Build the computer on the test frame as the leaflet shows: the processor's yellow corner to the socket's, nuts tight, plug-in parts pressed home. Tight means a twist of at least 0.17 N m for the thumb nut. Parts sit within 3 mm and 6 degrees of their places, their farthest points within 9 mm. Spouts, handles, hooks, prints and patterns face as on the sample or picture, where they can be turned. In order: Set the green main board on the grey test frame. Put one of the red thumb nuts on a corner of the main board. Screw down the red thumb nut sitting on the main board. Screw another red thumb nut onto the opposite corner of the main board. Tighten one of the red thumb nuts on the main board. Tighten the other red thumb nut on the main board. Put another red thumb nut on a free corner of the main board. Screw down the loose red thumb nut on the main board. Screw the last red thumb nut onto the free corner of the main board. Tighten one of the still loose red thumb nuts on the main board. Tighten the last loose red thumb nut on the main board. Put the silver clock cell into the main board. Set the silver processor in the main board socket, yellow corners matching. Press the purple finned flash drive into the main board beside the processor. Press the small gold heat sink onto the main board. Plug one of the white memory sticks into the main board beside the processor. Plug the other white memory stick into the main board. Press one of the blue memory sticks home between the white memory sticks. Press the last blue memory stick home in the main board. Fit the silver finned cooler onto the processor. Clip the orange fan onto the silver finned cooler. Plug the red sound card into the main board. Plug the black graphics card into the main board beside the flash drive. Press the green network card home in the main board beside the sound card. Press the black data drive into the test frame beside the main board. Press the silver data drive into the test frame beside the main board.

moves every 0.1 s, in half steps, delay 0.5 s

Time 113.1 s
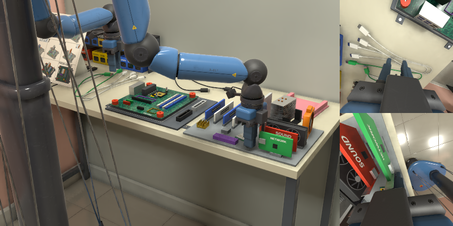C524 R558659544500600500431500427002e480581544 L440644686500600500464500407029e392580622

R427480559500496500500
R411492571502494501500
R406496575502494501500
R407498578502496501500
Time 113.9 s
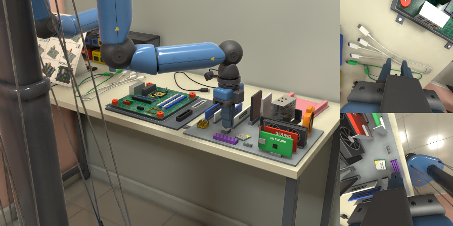C524 R537648561500600499434500425002e460582542 L440644686500600500464500407029e392580622

R407498578502496501500
R407496578502494501500
R407496578
R407496578502496504500
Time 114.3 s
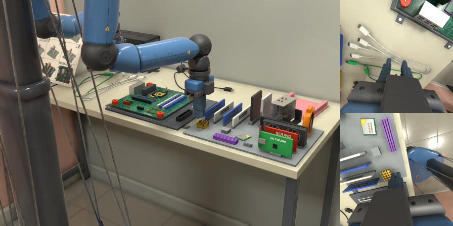C524 R516647578501600499437500423002e451580532 L440644686500600500464500407029e392580622

R407498578502496504500
R411500574501496503500
R421502565499496502500
R442512549
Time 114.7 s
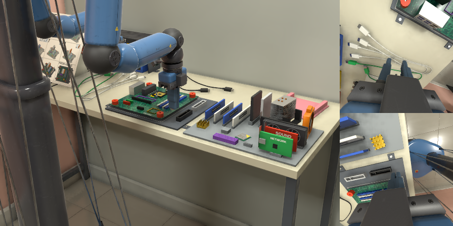C524 R496646595501600499439500420002e458580525 L440644686500600500464500407029e392580622

R464528530502498501500
R482530515
R494520506
R500508500
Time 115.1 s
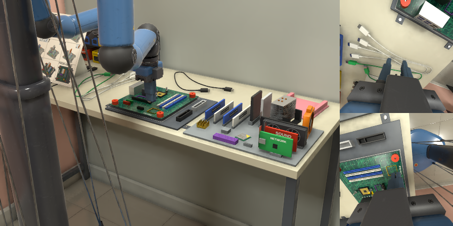C524 R477646611501600500442500418002e466581532 L441644686500600500464500407029e392580622

hold
R500500500
hold
hold
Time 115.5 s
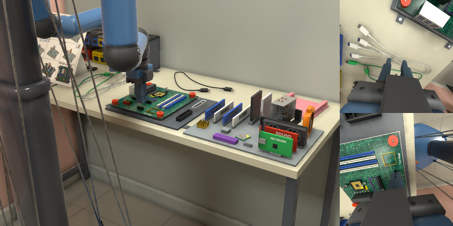C524 R472652615500600500443500418002e467582536 L440644686500600500464500407029e392580622

hold
R501502503
R500506504499500502500
R499508502
R500508500
R500508500
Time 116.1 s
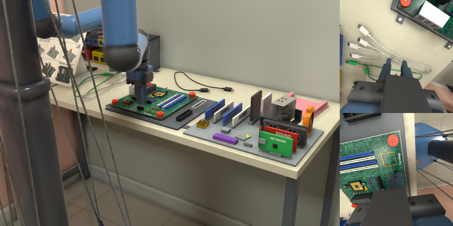C524 R472652615500600500443500418002e467582536 L440644686500600500464500407029e392580622

R500508500
R500510500
R500514500
R501514498
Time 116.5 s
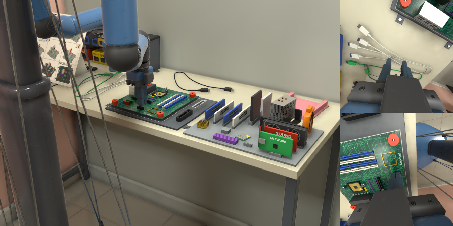C524 R472654615499600500443499418002e467582537 L440644686500600500464500407029e392580622

R501514498
hold
hold
R501508498
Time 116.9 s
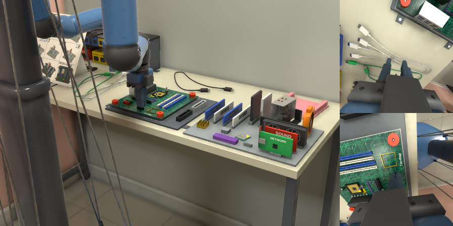C524 R472656615499600500443500418002e467582537 L440644686500600500464500407029e392580622

R500502500
R500500500
hold
hold
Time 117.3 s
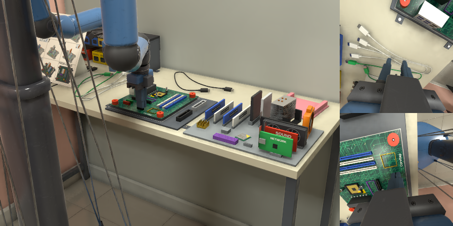C524 R472656615499600500443500418002e467582537 L440644686501600500464500407029e392580622

R500500500501500498529
hold
hold
hold
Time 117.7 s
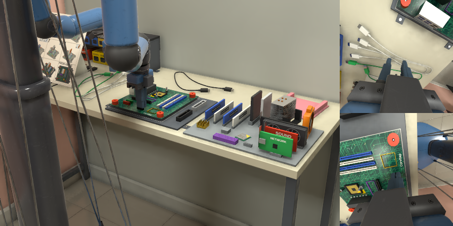C524 R472656615499600500443499418002e467582537 L441644686500600500464500407029e392580622

hold
hold
R500500500
hold
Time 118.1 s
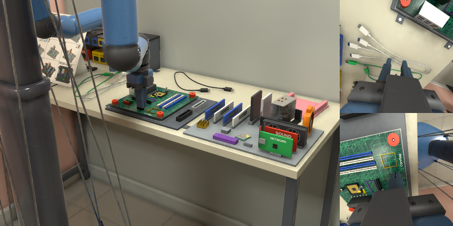C524 R472656615500600500443500418002e467582537 L440644686500600500464500407029e392580622

R500498500
R500486500
R501472498
R509460492500494500500
R520456481500482500500
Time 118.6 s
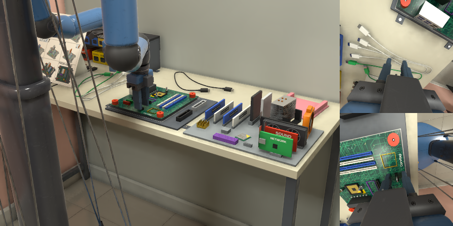C524 R472656615500600500443500418031e467582537 L440644686500600500464500407029e392580622

R540472463500464500500
R558494448500448500500
R561510445498446499500
R553520452498452499500
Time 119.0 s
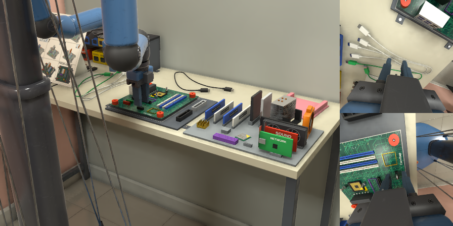C524 R473650615500600500445500417031e467582535 L440644686500600500464500407029e392580622

R534532469500468500500
R517540487500484500500
R506534497499494497500
R503522499
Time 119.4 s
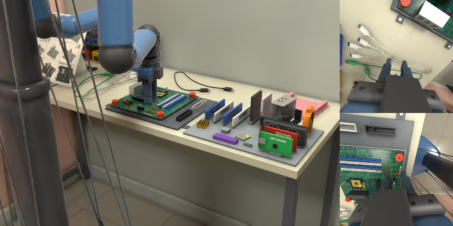C524 R484647605500600500476500403031e463581528 L440644686500600500464500407029e392580622

R500512500
hold
hold
hold
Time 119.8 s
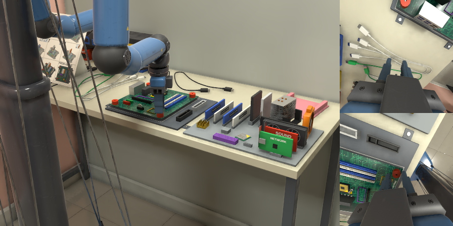C524 R489655601500600500492500400031e461580527 L440644686500600500464500407029e392580622

R500498500500500500485
hold
hold
hold
hold
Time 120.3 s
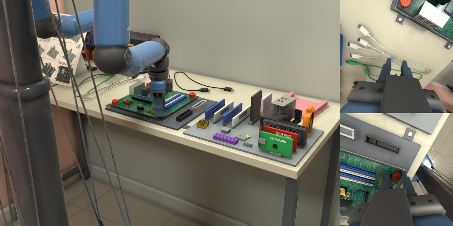C524 R489656601500600500492500400031e462580528 L440644686500600500464500407029e392580622

hold
R500500500500518500492
R500500500500550500500
R500500500500564500500
R500500500500554500500
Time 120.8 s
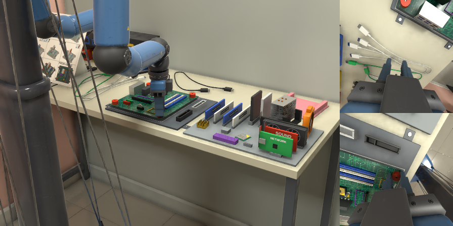C524 R489656601500600500492500400023e462580528 L440644686500600500464500407029e392580622

R500500500502536501500
hold
R500500500500506500500
hold
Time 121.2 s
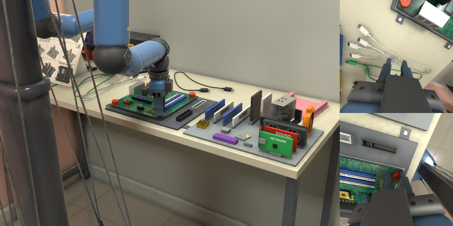C524 R489656601500600500469500405024e462580528 L440644686500600500464500407029e392580622

hold
R500500500500504500516
hold
hold
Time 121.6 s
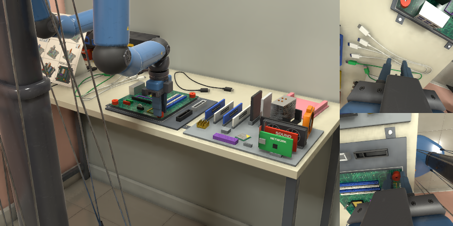C524 R489656601500600500450500413023e461580527 L440644686500600500464500407029e392580622

R500500500500502500500
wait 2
R500492500
R500478500
R511466493500502500500
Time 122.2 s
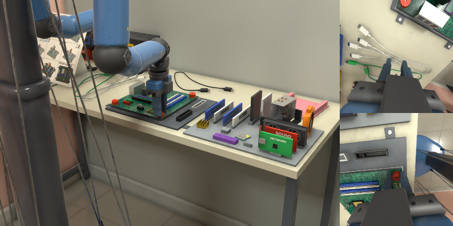C524 R489656601500600500450500413037e461580527 L440644686500600500464500407029e392580622

R530460480500504500500
R554468466500508500500
R580484454498512499500
R595496446498512499500
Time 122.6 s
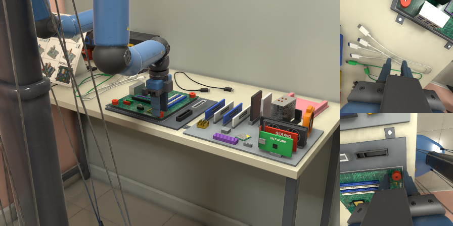C524 R489654601500600500449500414039e461580527 L440644686500600500464500407029e392580622

R600500442500512500500
R601500441498514499500
R601498441499514497500
R601498441498512499500
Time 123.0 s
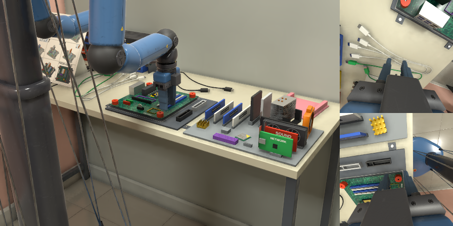C524 R500648594499600500444500417039e457580528 L440644686500600500464500407029e392580622

R601500441498514499500
R601500441498514499500
R601500441498512499500
R593508447498512499500
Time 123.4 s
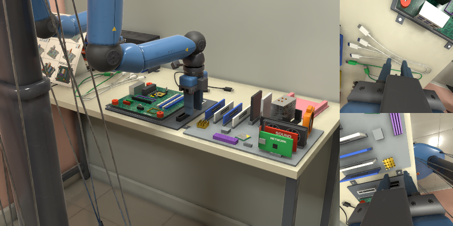C524 R522647581499600501436500423039e456581537 L440644686500600500464500407029e392580622

R576524456499510497500
R551538472499506497500
R524542486
R507534495498502499500
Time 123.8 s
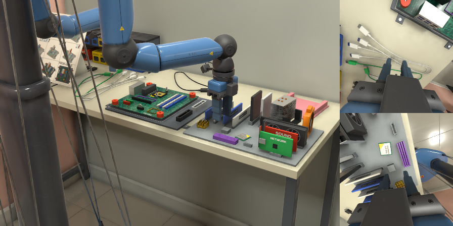C524 R545647568499600501429500430039e469582544 L440644686500600500464500407029e392580622

R503520499
R502508501
R500502500
hold
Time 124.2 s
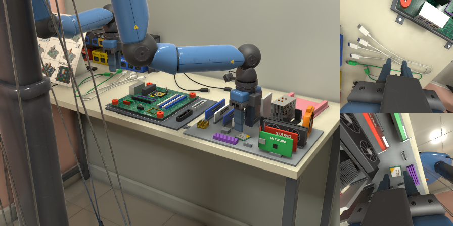C524 R556655561499600501425500434039e479581546 L441644686500600500464500407029e392580622

hold
hold
hold
R500508500
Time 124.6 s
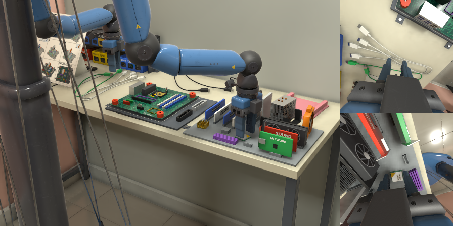C524 R557658561500600500425500434039e480581546 L440644686500600500464500407029e392580622

R497514501
R499514502
R500512500
hold
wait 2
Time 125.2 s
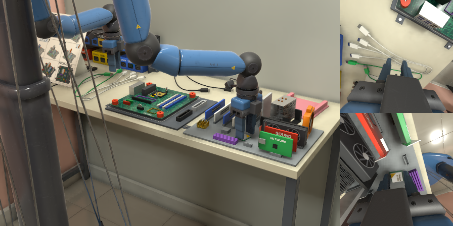C524 R556659561500600500425500434039e480581546 L440644686500600500464500407029e392580622

R500500500500500500482
hold
hold
hold
hold
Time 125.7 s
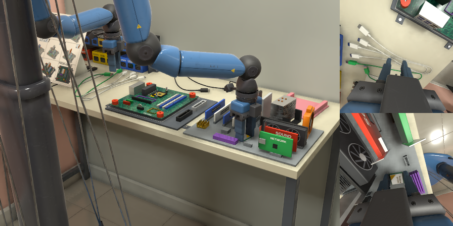C524 R556661561500600500425500434039e481581547 L440644686500600500464500407029e392580622

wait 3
R500492500
R497476501
R493454508500492500500
R486436517500480500500
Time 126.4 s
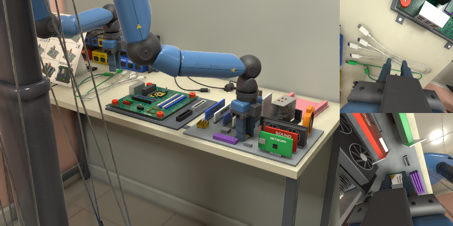C524 R556661561500600500425500434031e481581547 L440644686500600500464500407029e392580622

R470442536500462500500
R453468558500438500500
R442490573500422500500
R439498578500416500500
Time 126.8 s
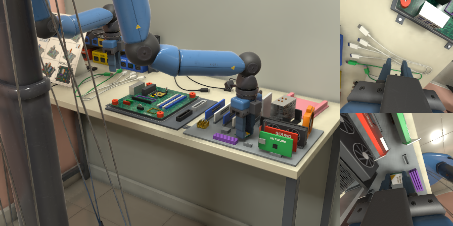C524 R556655562500600500426500432031e479581546 L441644686500600500464500407029e392580622

R438500580500414500500
R438502580502414501500
R438502580501414503500
R438502580501414503500
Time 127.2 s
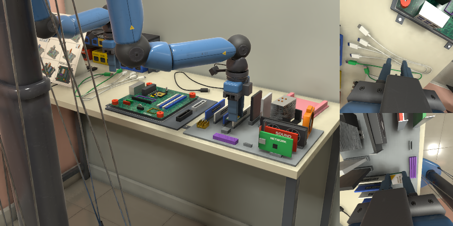C524 R546647573500600499462500408031e472582546 L440644686500600500464500407029e392580622

R438502580502414501500
R438502580502414501500
R437502581500414500500
R438502580500414500500
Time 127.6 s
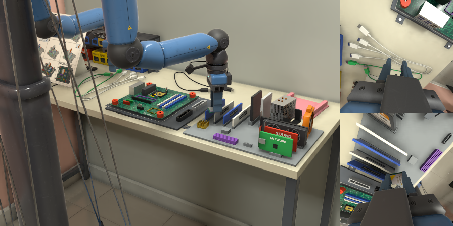C524 R533647591500600499527499404031e468582544 L440644686500600500464500407029e392580622

R438502580502414501500
R438502580501414503500
R437500581501414503500
R437500581502414501500
